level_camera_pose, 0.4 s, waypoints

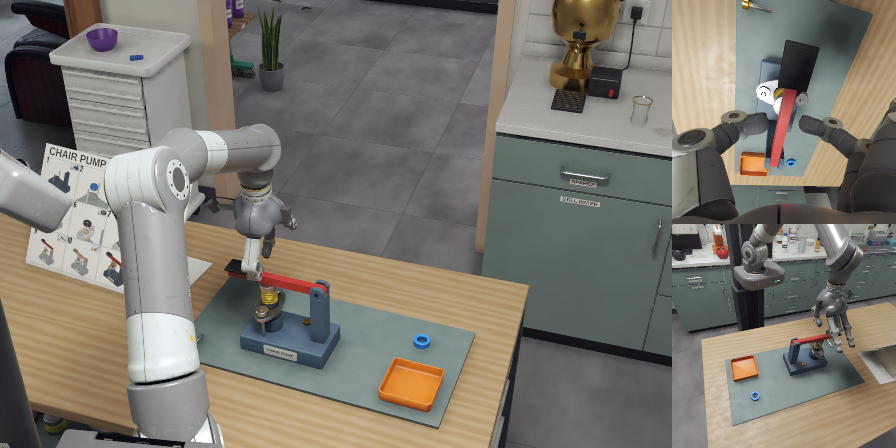R -158 1069 1467, 1 100 7, 22 -7 97, 34, tips 0 -30 158, 30 124 158, 0 28 160, -30 124 158. Camera 1285, 0 55 83, 100 1 0
R461767617501600507522493597034t500500500i500500500m500500500r500500500

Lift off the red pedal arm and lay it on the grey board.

R465771618503600507536492593035
